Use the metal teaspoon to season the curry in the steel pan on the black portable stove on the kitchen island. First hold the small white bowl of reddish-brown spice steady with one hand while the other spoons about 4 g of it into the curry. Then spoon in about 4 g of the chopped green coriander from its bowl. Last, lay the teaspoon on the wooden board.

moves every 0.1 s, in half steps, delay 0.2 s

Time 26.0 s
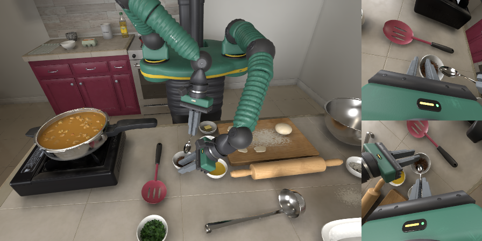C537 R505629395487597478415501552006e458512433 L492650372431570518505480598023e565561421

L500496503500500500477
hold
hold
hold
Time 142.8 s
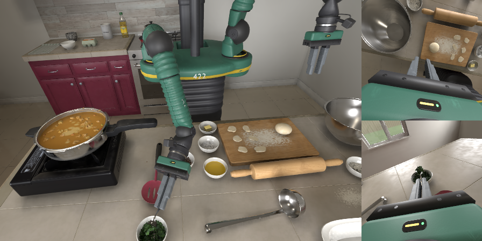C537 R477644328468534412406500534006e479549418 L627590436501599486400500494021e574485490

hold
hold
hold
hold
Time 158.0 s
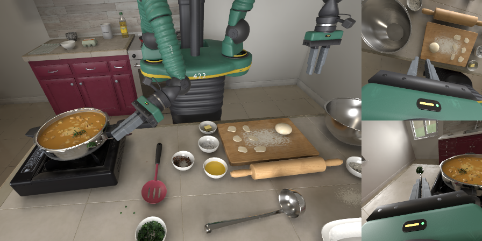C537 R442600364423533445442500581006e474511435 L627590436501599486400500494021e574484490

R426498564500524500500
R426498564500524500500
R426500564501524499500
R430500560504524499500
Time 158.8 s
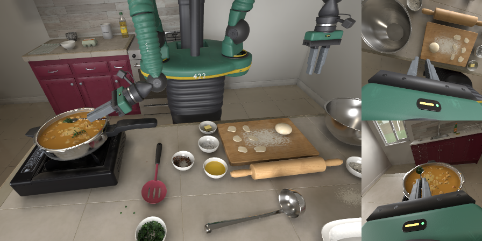C537 R413601390410535476472495596006e465506438 L627590436501599486400500494021e574485490

R488490508568502495500e477500502
R494488503573498494500e482512489
R497490500575494494500
R499488499578490494500
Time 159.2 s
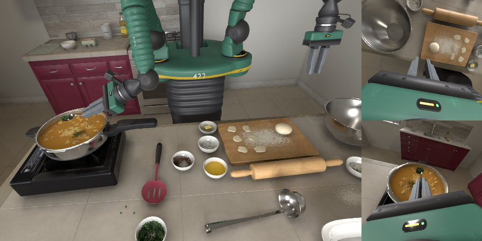C537 R408599393410543497475455586006e460505439 L627590436501599486400500494021e574485490

R497488500578486494500
R496486498575482494500
R494486500574480492500
R494488500567480494500
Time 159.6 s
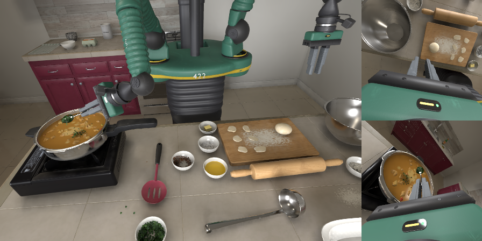C537 R408597392412544516467417545006e458509435 L627590436501599486400500494021e574485490

R496490498557482494500
R499492499540488496500
R499494499526492498500
R499496501513496499500e493508495
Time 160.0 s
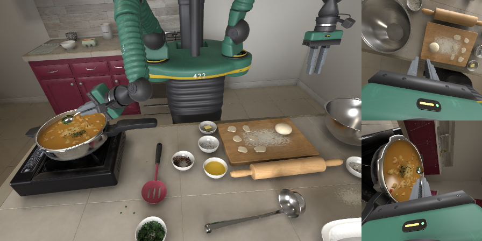C537 R407595392411539524459409499006e457514432 L627590436501599486400500494021e574485490

hold
hold
hold
hold
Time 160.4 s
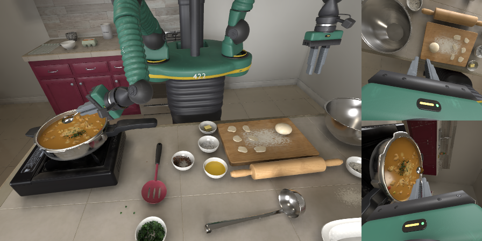C537 R407595391411538525459409490006e456515431 L627590436501599486400500494021e574485490

hold
hold
R501498501
hold
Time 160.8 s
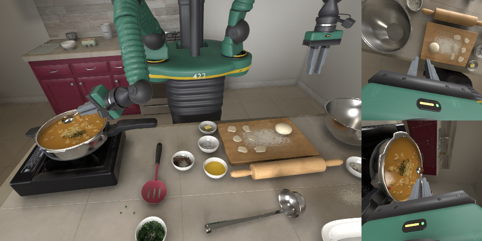C537 R407595391411538525459409490006e456515431 L627590436501599486400500494021e574485490

hold
hold
hold
hold
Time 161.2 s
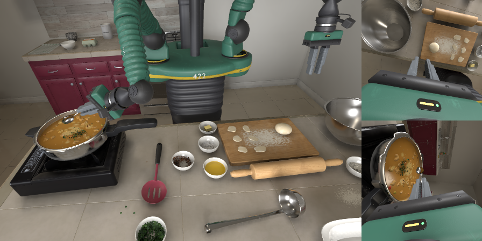C537 R407595391411538525459409490006e457515431 L627590436501599486400500494021e574485490

R515494489493500495500
R534492475483500491500
R559490458471500486500
R579488442463500483500
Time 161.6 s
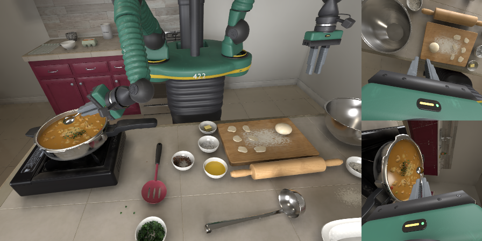C537 R410595389412541523457410494006e457515431 L627590436501599486400500494021e574485490

R588490434460500480500
R588498434457500479500
R588512434456500478500
R586526434456500478500
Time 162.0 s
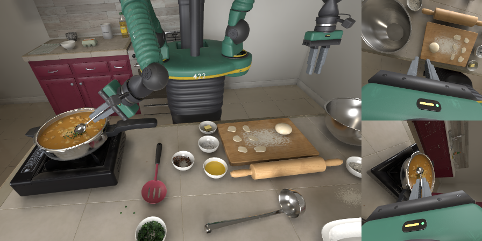C537 R427593376418557510445418518006e461513432 L627590436501599486400500494021e574485490

R584536435456500478500
R584542435456500478500e515518487
R584546435456498478500
R586546434456498478500
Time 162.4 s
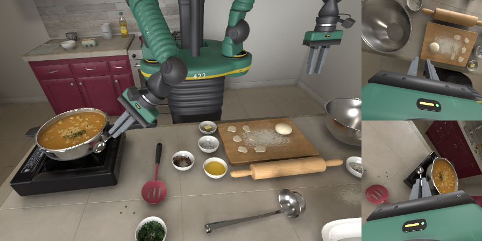C537 R446600362428569490434438542006e466514432 L627590436501599486400500494021e574485490

R587546435456498478500
R586548434456500478500
R587550432456500478500
R584552432459496478500
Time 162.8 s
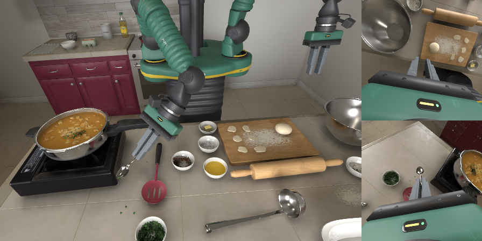C537 R465610347440573467426466558006e472519428 L627590436501599486400500494021e574485490

R567550443473490476500
R545550457490482471500
R505552476517470468500
R476550492540458469500e389524479
